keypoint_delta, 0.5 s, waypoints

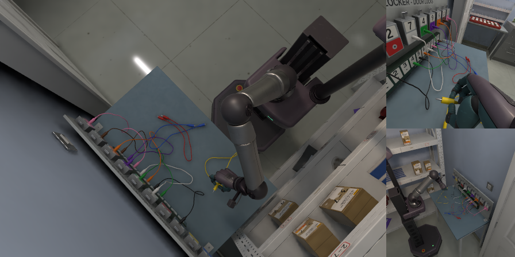R 100 1322 -50, -25 91 -33, -68 8 73, 0, tips 13 35 106, 19 56 107, 7 45 63, -10 43 56, -22 42 51. Base. Camera 1497, 0 99 15, 100 0 0

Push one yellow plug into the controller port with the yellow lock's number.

R390584396507501500507502500t505518490i504483487m500500500r500500500l501500500 B500500500
